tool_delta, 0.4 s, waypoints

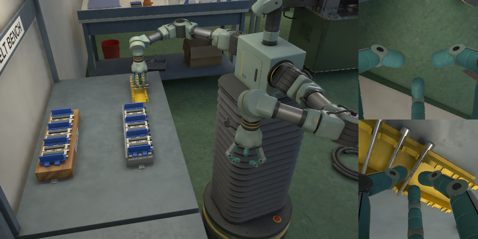R -228 881 1585, 0 100 0, 18 0 -98, 18, tips 0 -24 147, 7 4 147, -19 4 150. L 220 750 804, 0 100 -1, 26 1 97, 36, tips 0 26 132, 23 -13 132, -22 -13 132. Base. Camera 942, -1 58 81, 100 1 0

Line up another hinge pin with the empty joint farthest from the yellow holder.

R500502500500500500499t500500500i500500500m500500500 L500499500500500500499t500501500i500500500m500500500 B500500500
